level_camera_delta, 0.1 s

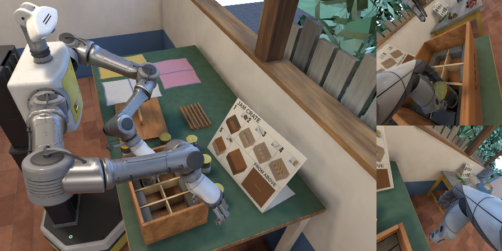R 84 805 476, -1 100 0, 81 1 -58, 77, tips 11 5 134, 25 97 135, 6 97 135, -11 98 131. L -151 937 712, 0 100 0, -87 0 50, 50, tips 13 -17 134, 25 -81 135, 6 -85 135, -11 -78 131. Base. Camera 1046, 2 68 73, 100 -2 0

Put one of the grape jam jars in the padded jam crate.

R500500500500500500499t500501500i500499500m500499500r500499500 L500503500500500500485t498470493i498517496m500510498r500503500 B500500500
